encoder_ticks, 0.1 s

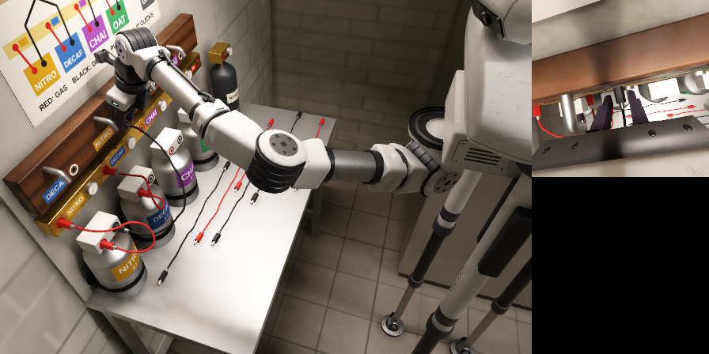R joints -41 108 80 64 -91 -84 -25, 937 77 403, 42 2 -91, 0 -100 -2, 28. Torso joints 646. Base. Camera 356 671 987, 25 -64 -73, -95 -32 -4
1584,3279,2958,2775,1017,1088,1765,28,646,0,0,2048

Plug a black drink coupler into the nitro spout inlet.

1588,3279,2958,2767,1013,1081,1768,28,646,0,0,2048
